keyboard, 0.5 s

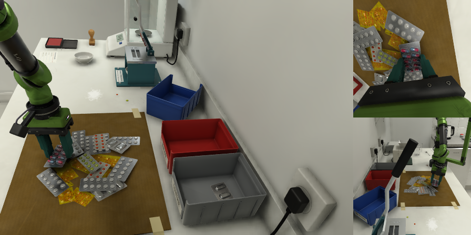R -250 506 509, 13 99 -3, -99 13 2, 42. Camera 539, 7 58 81, 99 -12 0

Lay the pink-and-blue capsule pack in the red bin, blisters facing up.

> r28 x4
